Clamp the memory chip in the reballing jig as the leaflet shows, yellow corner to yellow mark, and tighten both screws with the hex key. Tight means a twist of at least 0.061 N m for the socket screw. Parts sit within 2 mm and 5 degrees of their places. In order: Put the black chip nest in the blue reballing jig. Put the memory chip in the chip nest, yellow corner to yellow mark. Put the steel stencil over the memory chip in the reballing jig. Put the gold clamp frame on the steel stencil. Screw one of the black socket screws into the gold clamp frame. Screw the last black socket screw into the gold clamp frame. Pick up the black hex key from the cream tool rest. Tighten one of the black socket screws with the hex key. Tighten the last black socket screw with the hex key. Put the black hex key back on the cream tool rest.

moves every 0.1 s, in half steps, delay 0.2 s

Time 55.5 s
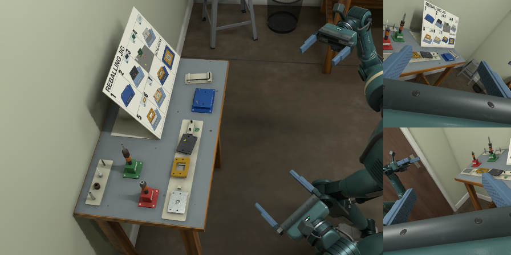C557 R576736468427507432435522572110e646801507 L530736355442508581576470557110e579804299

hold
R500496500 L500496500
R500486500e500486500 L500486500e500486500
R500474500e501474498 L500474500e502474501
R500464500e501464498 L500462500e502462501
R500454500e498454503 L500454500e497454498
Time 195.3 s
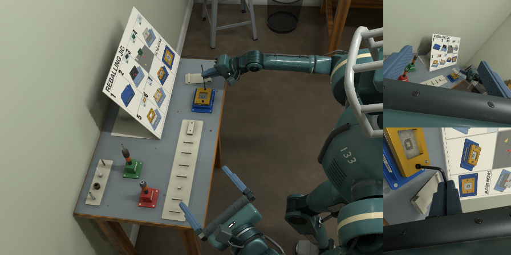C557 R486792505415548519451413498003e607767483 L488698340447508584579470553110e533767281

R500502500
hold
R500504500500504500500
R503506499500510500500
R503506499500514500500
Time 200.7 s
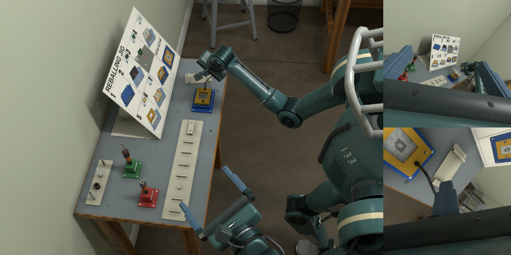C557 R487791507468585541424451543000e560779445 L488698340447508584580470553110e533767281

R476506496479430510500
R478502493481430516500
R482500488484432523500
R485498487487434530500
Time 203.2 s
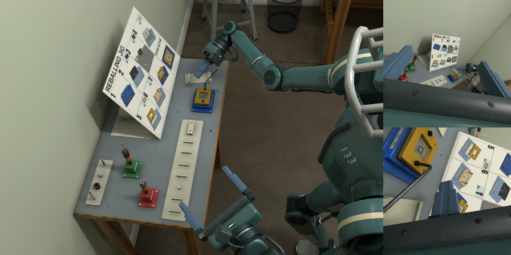C557 R479790501435547441474413459000e549758466 L488698340447508584579470553110e533767281

hold
hold
hold
hold
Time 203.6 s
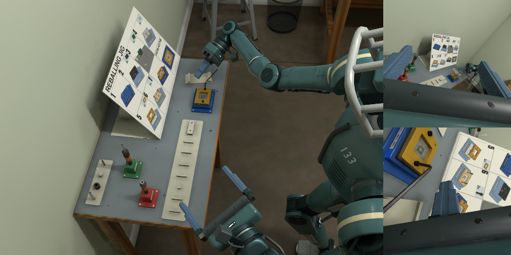C557 R479790501435548441474413458000e546756465 L488698340447508584579470553110e533767281

R500498507502500501500
R500492514505502503500e507502507
R497484522508504503500e512504511
R496480527509506504500e516506516
R496476531510506507500e522506520
R494472530510504507500e526504525
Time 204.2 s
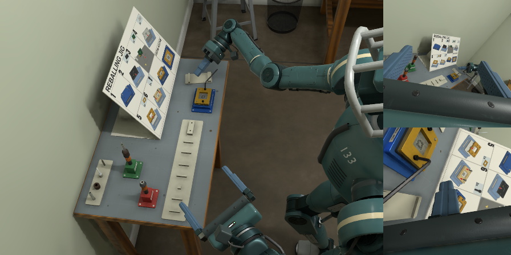C557 R479788504433549444474414455000e549756468 L488698340447508584579470553110e533767281

R495470525510502507500e530504528
R493470517510502507500e531506526
R493474510505500506500e535506527
R494480498502498504500e537504528
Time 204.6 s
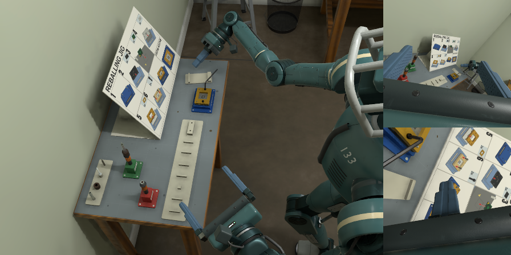C557 R477782510429550450477417450000e553757472 L488698340447508584580470553110e533767281

R495488489501496503500e538502526
R495496482496496502500e536500525
R499506477491496499500e536500525
R505512475491496496500e533500523
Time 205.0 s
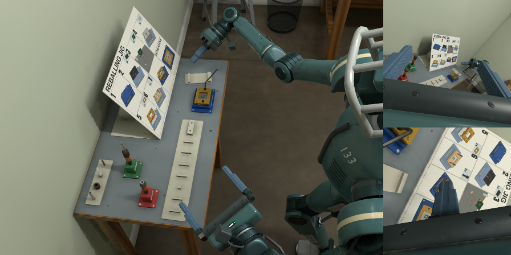C557 R476778509429549450480418447000e563757479 L488698340447508584580470553110e533767281

R508516474490496493500e532498520
R509520477488498492500e526496518
R509520480487498494500e523498513
R510518482489498495500e519498511
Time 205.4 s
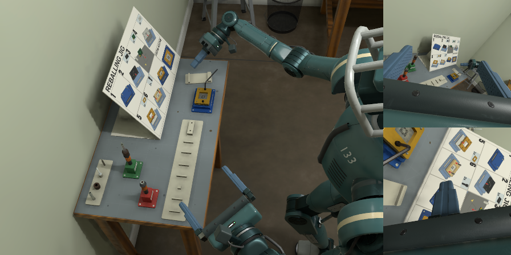C557 R477781504432549445478415453000e570757484 L488698340447508584580470553110e533767281

R508516488493500495500e514498507
R505508493497500498500e507498505
hold
hold
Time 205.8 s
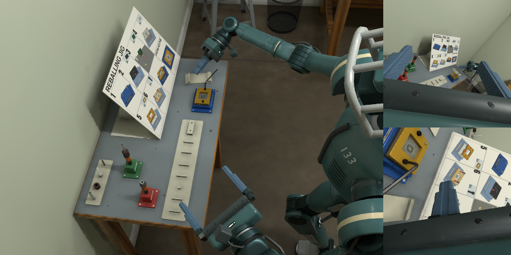C557 R479785501434547441474413458000e573757486 L488698340447508584579470553110e533766281

R507502500498512496500
R516502499495528494500
R524502500493542493500
R529502500491552492500
